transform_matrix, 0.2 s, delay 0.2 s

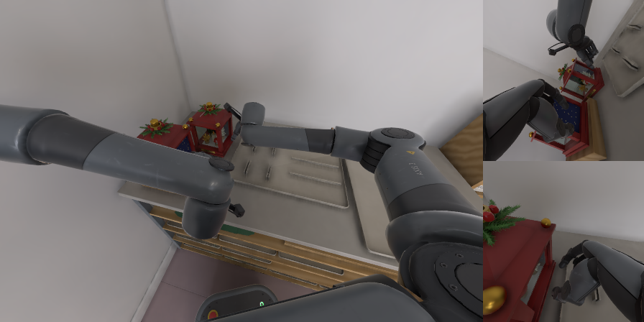R 707 -98 75, 21 45 -87, 80 -59 -11, 24, tips 17 18 123, 26 74 125, 6 43 75, -13 40 66. L 461 59 144, 52 39 -76, -85 23 -46, 17, tips 17 -23 124, 25 -69 125, 6 -44 75, -13 -40 67. Base. Camera 129 -14 520, 68 -13 -72, -18 -98 0
right matrix: 0.562 0.800 0.209 0.707 0.672 -0.589 0.448 -0.098 0.482 -0.111 -0.869 0.075; gripper: 0.024; thumb: 0.017 0.018 0.123; index: 0.026 0.074 0.125; middle: 0.006 0.043 0.075; ring: -0.013 0.040 0.066
left matrix: 0.001 -0.854 0.520 0.461 -0.893 0.234 0.385 0.059 -0.451 -0.465 -0.762 0.144; gripper: 0.017; thumb: 0.017 -0.023 0.124; index: 0.025 -0.069 0.125; middle: 0.006 -0.044 0.075; ring: -0.013 -0.040 0.067
base: 0.000 0.000 0.000

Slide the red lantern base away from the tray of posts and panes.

right matrix: 0.578 0.785 0.222 0.711 0.649 -0.608 0.458 -0.091 0.494 -0.121 -0.861 0.035; thumb: 0.017 0.017 0.123; middle: 0.006 0.044 0.074; ring: -0.013 0.040 0.065
left matrix: 0.001 -0.854 0.520 0.460 -0.893 0.234 0.386 0.059 -0.451 -0.465 -0.762 0.144; thumb: 0.017 -0.023 0.123; ring: -0.013 -0.040 0.066
